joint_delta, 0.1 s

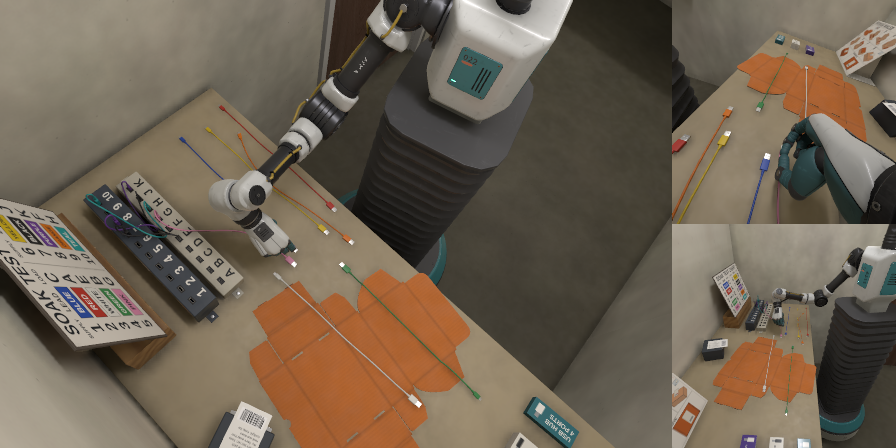R joints 24 17 78 58 -103 -54, 440 -227 890, -31 13 -94, 39 92 0, 0, tips 18 39 106, 20 51 108, 7 44 68, -10 41 61, -21 40 55. Torso joints 458. Base. Camera 834 -3 2041, -40 -10 -91, -47 88 11

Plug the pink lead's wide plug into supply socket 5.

R499497480493512482500t501501499i499498499m500500500r500500500l500500500 B500500500
